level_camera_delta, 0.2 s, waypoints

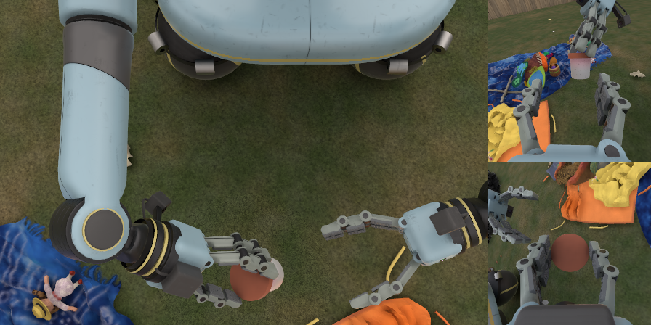R 7 629 -4, 73 64 -24, -61 46 -65, 57. L 125 623 14, -91 24 -33, -30 16 94, 79. Camera 888, 0 97 24, 100 0 0

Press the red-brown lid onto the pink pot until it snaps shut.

R474538530494494517491 L510498504500500500500
